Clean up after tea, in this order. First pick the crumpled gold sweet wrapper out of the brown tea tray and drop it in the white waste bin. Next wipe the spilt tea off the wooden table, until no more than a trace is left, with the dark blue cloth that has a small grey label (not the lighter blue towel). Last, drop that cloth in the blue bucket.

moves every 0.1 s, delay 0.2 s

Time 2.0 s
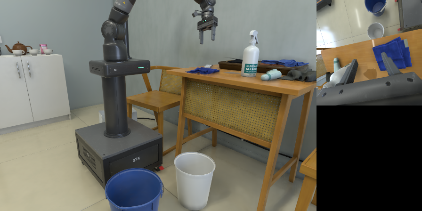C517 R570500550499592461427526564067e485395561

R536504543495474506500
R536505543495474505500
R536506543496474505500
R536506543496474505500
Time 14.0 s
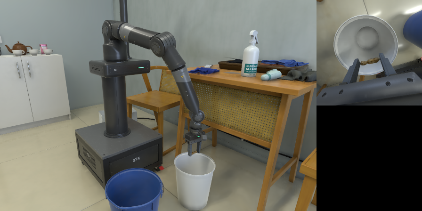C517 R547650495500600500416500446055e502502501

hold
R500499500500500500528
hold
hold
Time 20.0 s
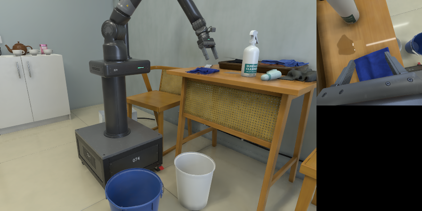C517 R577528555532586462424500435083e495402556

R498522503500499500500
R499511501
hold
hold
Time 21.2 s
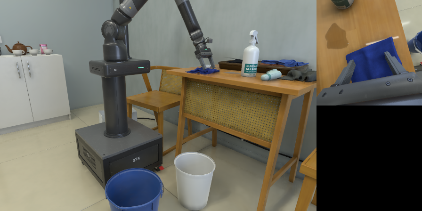C517 R576540557533587462424500435083e501408558

R500505499
R500506499
R500506500
R500506500
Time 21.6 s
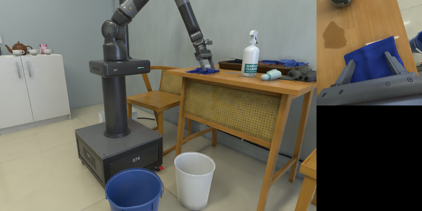C517 R576542557533587462424500435083e503409558

R500499500
hold
R500501499
hold
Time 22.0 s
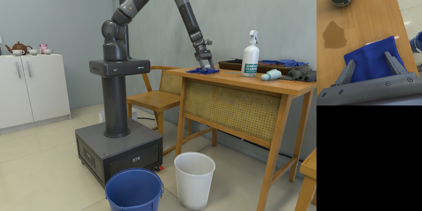C517 R576542558533586462424500435083e503409558

hold
hold
R500501499500501500490
R500501499500501500490
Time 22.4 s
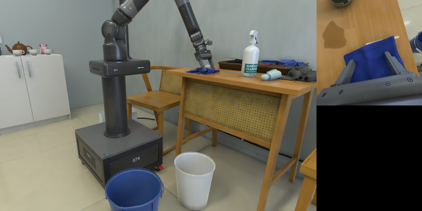C517 R576542557533587462424500435083e503409558

R500501499500501500490
hold
hold
R500501500500500500490
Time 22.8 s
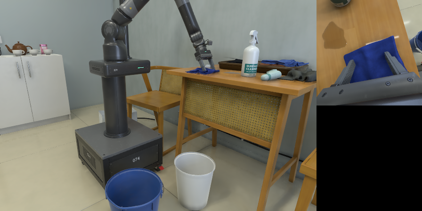C517 R576542557532587462423500436077e503409558

R500501500500500500490
R500502499500500501490
R500502499500500501490
R500501499500500500490
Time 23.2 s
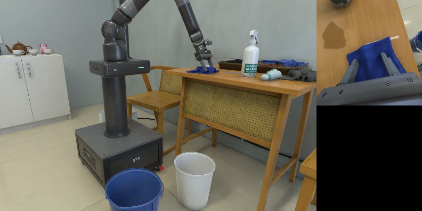C517 R576542557532587462423500436057e503409558

R500501499500500500490
R500501499500500500490
R500501500500500500490
R499502500500500500490
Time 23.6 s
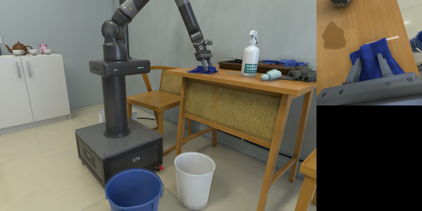C517 R576542557532587462424500436038e503409558

R499502499500500500490
R500501499500500500490
R500501500500500501490
R500502500500500501490
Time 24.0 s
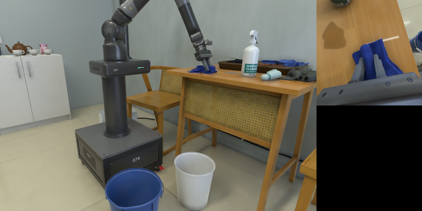C517 R576542557533586462424500436020e503409558

R500502499500500500491
R500501499500500500493
R500502499500500500493
R500502499500500500494
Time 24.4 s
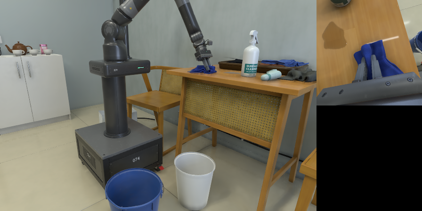C517 R576542557532586462424500435013e503409558

hold
R501497499
R504488499
R512480498
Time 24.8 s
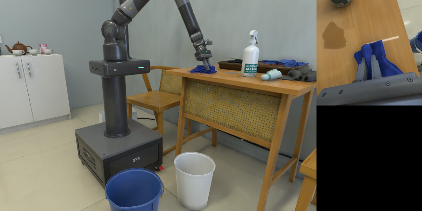C517 R576542557532586462424500435012e503409558

R521474497
R532479496
R544488495
R551497494
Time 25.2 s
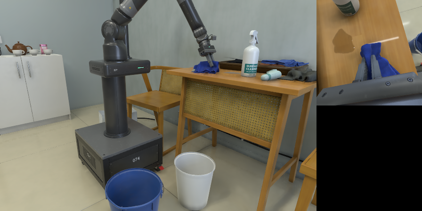C517 R584533556532586461424500435012e501408557

R554499493501500500500
R548503494
R537510495
R524517498
